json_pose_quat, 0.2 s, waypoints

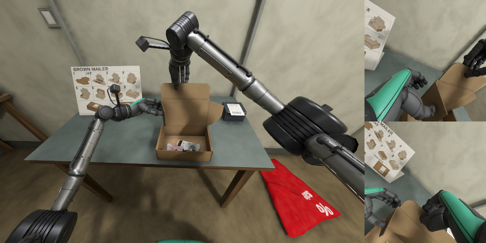R 613 52 1082, 6 0 -100, 98 17 6, 0, tips 15 39 124, 21 52 125, 4 50 125, -13 48 122, -28 49 109. L 597 124 977, 10 -93 -36, -99 -12 5, 56, tips 15 -11 124, 21 -81 126, 4 -81 126, -12 -82 122, -28 -83 109. Base. Camera 144 4 1299, 75 4 -66, 4 -100 -1
{"right": {"position": [0.613, 0.052, 1.082], "rotation": [0.022, 0.644, 0.764, 0.019], "gripper": 0.000, "thumb": [0.015, 0.039, 0.124], "index": [0.021, 0.052, 0.125], "middle": [0.004, 0.050, 0.125], "ring": [-0.013, 0.048, 0.122], "little": [-0.028, 0.049, 0.109]}, "left": {"position": [0.597, 0.124, 0.977], "rotation": [0.390, 0.626, -0.535, 0.412], "gripper": 0.056, "thumb": [0.015, -0.011, 0.124], "index": [0.021, -0.081, 0.126], "middle": [0.004, -0.081, 0.126], "ring": [-0.012, -0.082, 0.122], "little": [-0.028, -0.083, 0.109]}, "base": [0.000, 0.000, 0.000]}

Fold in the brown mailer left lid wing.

{"right": {"position": [0.613, 0.052, 1.075], "rotation": [0.026, 0.645, 0.764, 0.020], "thumb": [0.017, 0.057, 0.116], "index": [0.020, 0.041, 0.121], "middle": [0.005, 0.046, 0.122], "ring": [-0.012, 0.044, 0.120]}, "left": {"position": [0.592, 0.102, 0.968], "rotation": [0.388, 0.625, -0.535, 0.415], "gripper": 0.044, "thumb": [0.016, -0.015, 0.125], "index": [0.021, -0.075, 0.126], "middle": [0.004, -0.075, 0.126], "ring": [-0.012, -0.076, 0.122], "little": [-0.028, -0.077, 0.109]}}
